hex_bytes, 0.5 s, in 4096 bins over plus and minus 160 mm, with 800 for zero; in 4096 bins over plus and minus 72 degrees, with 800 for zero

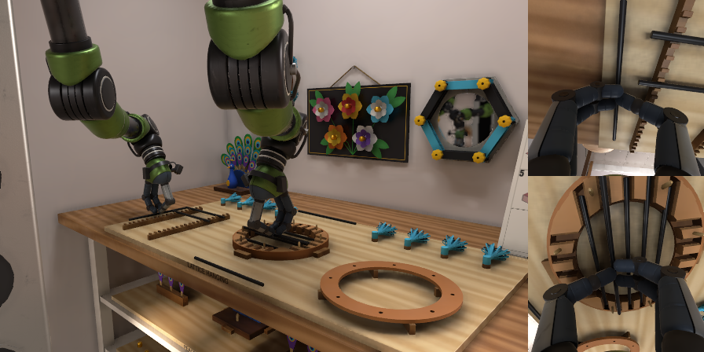R 15 273 862, 8 99 7, 71 -10 70, 0, tips 0 -8 129, 12 6 130, -12 6 130. L -295 288 1130, -2 100 2, 73 3 -68, 0, tips 0 8 129, 12 0 128, -12 -6 132. Base. Camera 1048, 0 17 99, 100 2 0

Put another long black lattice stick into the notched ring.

80A7EF8958148047FDFF58008008008008008008008008007FC7FD809800800800FFF8007E57E680080E7F38008187E8800800800
